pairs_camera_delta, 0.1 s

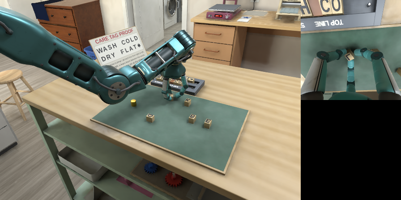R 87 -21 858, 6 83 55, 40 49 -78, 25, tips 0 -22 152, 17 10 151, -18 11 152. Base. Camera 494, -6 -83 -55

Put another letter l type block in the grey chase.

position x=-1 y=-2 z=-1 grip=-16 thumb thumb_x=+0 thumb_y=+3 thumb_z=-1 index index_x=-2 index_y=-1 index_z=-1 middle middle_x=+4 middle_y=-2 middle_z=-2
